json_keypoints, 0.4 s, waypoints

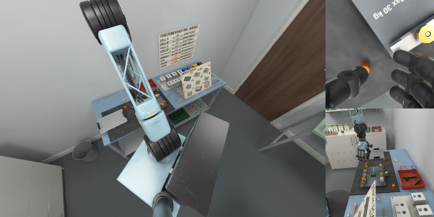R 440 -251 110, 0 0 -100, -92 -39 0, 33, tips 0 -29 176, 30 27 178, 0 27 178, -30 27 178. Base. Camera -25 140 968, 28 -50 -82, -87 -50 0
{"arm": {"points": [440.4, -250.8, 230.4, 464.4, -241.0, 110.3, 415.7, -261.3, 110.5], "thumb": [0.0, -28.8, 175.6], "index": [30.3, 27.1, 178.0], "middle": [0.0, 27.2, 178.0], "ring": [-30.3, 27.3, 177.9]}, "base": [0.0, 0.0, 0.000]}

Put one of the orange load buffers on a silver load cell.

{"arm": {"points": [459.6, -211.6, 210.5, 478.5, -192.9, 90.6, 441.0, -229.8, 90.4], "thumb": [0.0, -29.7, 175.6], "index": [30.3, 27.3, 177.9], "middle": [0.0, 27.0, 178.1], "ring": [-30.3, 27.2, 177.9]}, "base": [0.1, -0.1, 0.000]}
